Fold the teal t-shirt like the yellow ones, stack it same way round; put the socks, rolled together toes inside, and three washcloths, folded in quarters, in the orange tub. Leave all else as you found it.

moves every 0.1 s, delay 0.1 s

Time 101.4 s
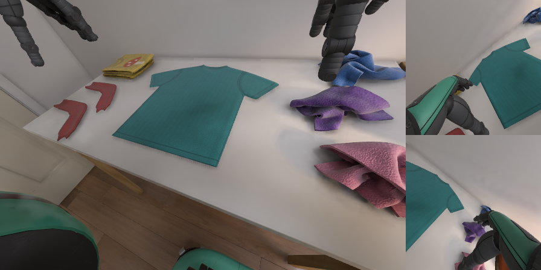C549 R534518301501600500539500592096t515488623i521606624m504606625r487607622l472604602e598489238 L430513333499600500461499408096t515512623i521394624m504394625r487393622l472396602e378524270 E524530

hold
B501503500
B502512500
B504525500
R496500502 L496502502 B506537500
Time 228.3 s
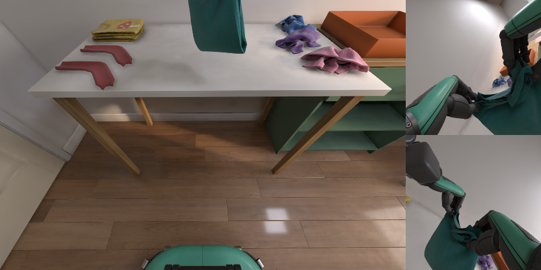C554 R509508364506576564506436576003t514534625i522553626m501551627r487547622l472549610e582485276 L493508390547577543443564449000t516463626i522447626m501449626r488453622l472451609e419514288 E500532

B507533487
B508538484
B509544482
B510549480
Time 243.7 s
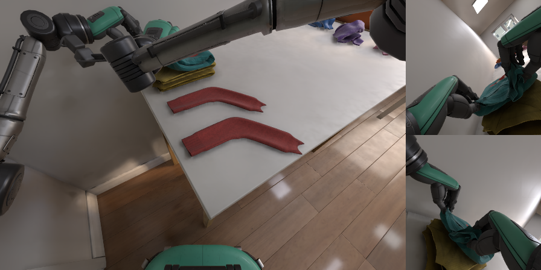C554 R474548360507576565507434575003t513534625i522553626m501551627r487547622l472549610e547499289 L452546381550573548447569450000t516463626i522447627m501449626r488453622l472451609e404560272 E500532

R499506499501500500500e501510504 L498508499
R499503499e501506502 L499504499e498500498
hold
hold
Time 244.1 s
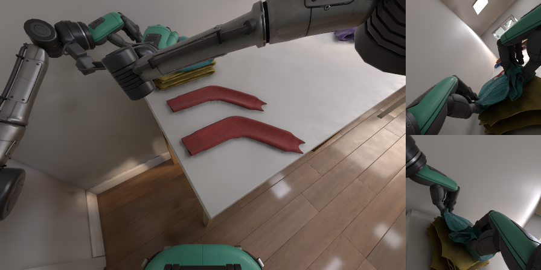C554 R473550359507575566507434575003t513534625i522553626m501551627r487547622l472549610e547502290 L452549380550572548448570450000t516463626i522447627m501449626r488453622l472451609e404562270 E500532

hold
hold
hold
hold
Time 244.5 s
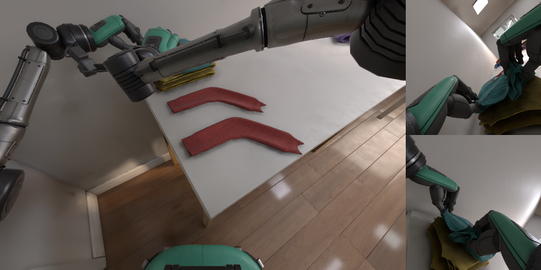C554 R473550359506575566507433574003t513534625i522553626m501551627r487547622l472549610e547503290 L452549381550572548448570450000t516463626i522447627m501449626r488453622l472451609e403562270 E500532

hold
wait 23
R499501498 L500501500
R498503497e500506502 L500503500
R497504496501501500500e500510503 L499504499
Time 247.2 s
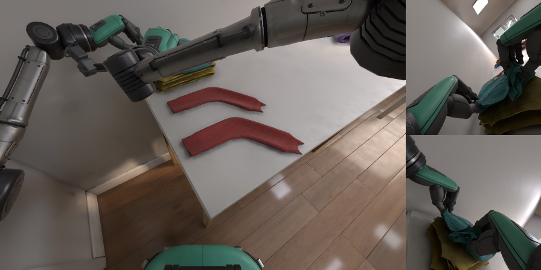C554 R473550359507575566507433574003t513534625i522553626m501551627r487547622l472549610e547503290 L452549381550572548448570450000t516463626i522447627m501449626r488453622l472451609e403562270 E500532

R497504496e498510503 L499505499
R497504495501501500500e499511503 L499504499
R497504495e500511503 L500504499
R498504496e500511503 L500503500
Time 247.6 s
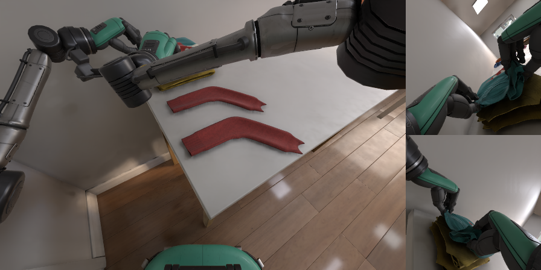C554 R472551358507574567508433574003t513534625i522553626m501551627r487547622l472549610e547507291 L451551380550572548448570450000t516463626i522447626m501449626r488453622l472451609e403563270 E500532

R498504496501500500500e499509502 L500504500
hold
hold
R499502499 L500502500
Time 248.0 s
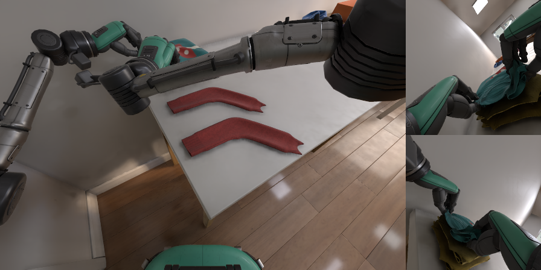C554 R471553357508572568508431572003t513534625i522553626m501552627r487548622l472549610e546510292 L451553381550572548448570451000t516463626i522447627m501449626r488453622l472451609e404563269 E500532

hold
hold
hold
R500500500500500500500
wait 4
R499501499t505536484i498483492m504489494r500502500l499502500 L500500500t503465483i497521491m503509495r500498500l499498500
R499502499498500501500t503516493i499498497m503501497r500507500l498511501e502507502 Lt501485493i499503498m502498498r498488501l497489501
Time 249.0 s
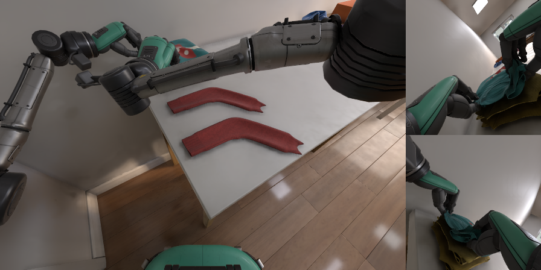C554 R471553357508572569508431572003t514534625i522553626m501552627r487548622l472549610e546510292 L451553381550572548448570451000t516463626i522447627m501449626r488453622l472451609e404564269 E500532

R499502499t502493499i500514501m502517499r500522500l499523501e503509502 L500499500t499510499i499485500m501482500r499475502l498480501
Rt501483500i502517500m500519499r499526501l500523500e503509502 Lt498519500i499481500m501482500r499477501l501477500
R500498500t501481500i501519499m501518499r501519500l501514499 L500498500t498522500i499480498m502485499r501487499l502484499
R500499499m500510499r501509499l502507499 L500499500499500500500t499515499i500488498m502489499r501493498l502491499
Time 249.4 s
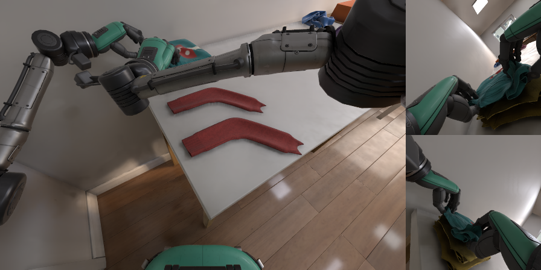C554 R470553356507573568508432573013t515533624i521561626m504561626r487561622l470564611e547513293 L451553381550572548448570450010t516465624i521440627m503439625r486436623l470437610e404563269 E500532

Rt500487500i500505500r501502499l501504499 L499500500t500513500i500496499m501494500l501496499
R499500500t500490500m500501500 L499500500t500511500
hold
Rt500492500i500499500m500499500 Lt499509500i500501500l500499500
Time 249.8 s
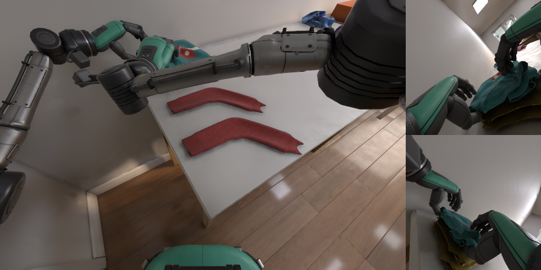C554 R470553356507573568509432573040t515520624i521575626m504575625r488575622l472576609e547514293 L451552381550572548448569450039t515479623i521425625m504425625r487425621l472424609e403563270 E500532

R500500500499500500500 L499499500t499508501
Rt499494501
R499499500 L499499500
Rt499496501 Lt499505501
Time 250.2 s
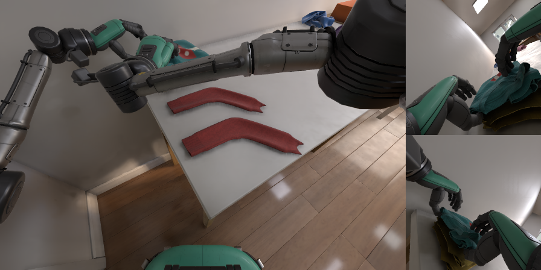C554 R470552356507574567509432573042t516517623i521575626m504574625r488575622l472576609e547514293 L451552381550572548448569450042t515483624i521426625m504425625r487425621l472423609e403563270 E500532

Lt499504501
hold
Rt500498501 Lt499503501
hold
Rt500498501
R499500497t500499501 L497501498t499503500
R498500493t500499500 L494501496t499502500
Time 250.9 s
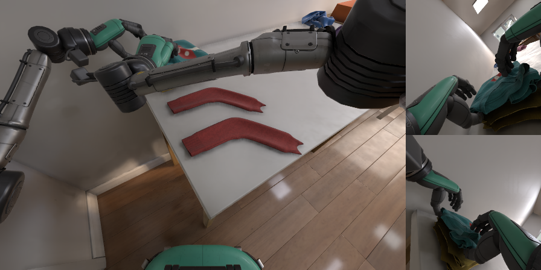C554 R470552356507574567509433573042t515517625i521575626m504574625r488575622l472576609e547513293 L451551381550572548448569450042t515482625i521426625m504425625r487425621l472423609e403563270 E500532

R496500490501499499500 L492500494
R495500489e499506501 L491500492
R495500488500499500500e500507501 L490499491501499500500t500499500
R495500488500499500500t500498500e500507501 L490498491
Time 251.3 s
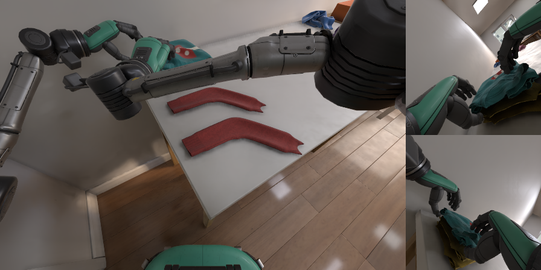C554 R468552352507573568507432573040t515519625i521575626m504574625r488575622l472576609e547514293 L447552377550572548448569450044t514484625i521426625m504425625r487425621l472423609e401563267 E500532

R496497487500499500500t500499500 L490498490500499500500t501497499
R496497486499499500500t500502500 L490498490499499501500
R497495487499499500500 L490496490499499501500
R497495487499498500500 L491495490499499501500
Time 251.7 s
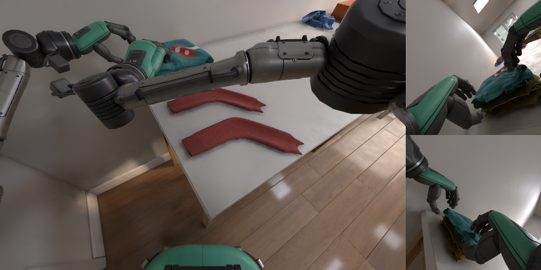C554 R467551347506574567506432573042t515517625i521575626m504574625r488575622l472576609e547516293 L444551374549572549449569449041t515481624i521426625m504425625r487425621l472423609e397564263 E500532

R497494489 L492495490499499501500
R498494490499499500500 L493494492499499501500
R498494491498499500500 L494494493499499500500
R499495493 L495495494499499500500
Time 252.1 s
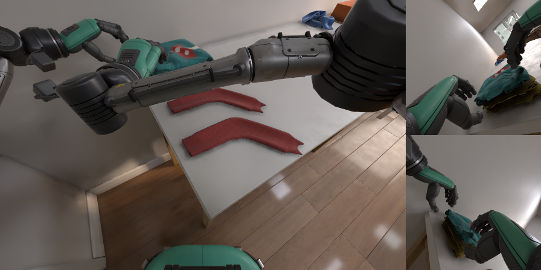C554 R465549341504575566505434575040t515519625i521575626m504574625r488575622l472576609e547515293 L439548370547574549448567447040t515481624i521426625m504425625r487425621l472423609e394562259 E500532

R500497496 L498497496
L499499499
hold
hold
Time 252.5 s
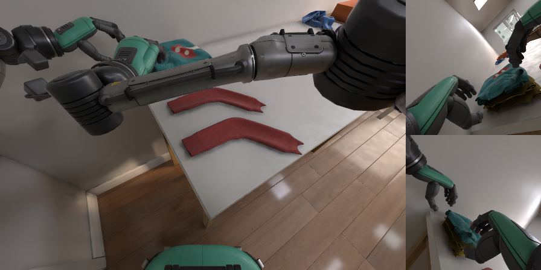C554 R465548340504575566504434575040t515519625i521575626m504574625r488575622l472576609e547514293 L438548368546574548449567446040t515481624i521426625m504425625r487425621l472423609e392562258 E500532

R506493500498499500500 L501494498499500501500
R512487499495499500500 L502488497499499502500
R517482499493499501500e520488499 L504484497498499502500
R519481500492498501500 L505483497498499502500
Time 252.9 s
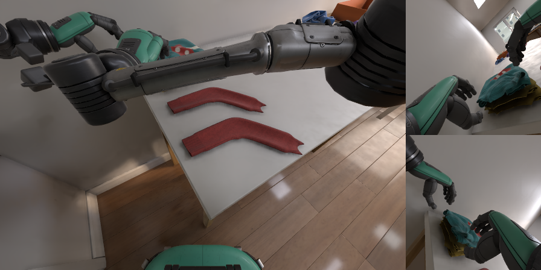C554 R469544340503578562504438578040t515519625i521575626m504574625r488575622l472576609e550513293 L439545368545576548448565445040t515481624i521426625m504425625r487425621l472423609e391560258 E500532

R521480501492498500500 L505482497497499503500
R524482501491498500500 L506483497497500503500
R526485502491498500500 L507486497497500503500
R528490503491498500500 L508491497497499503500
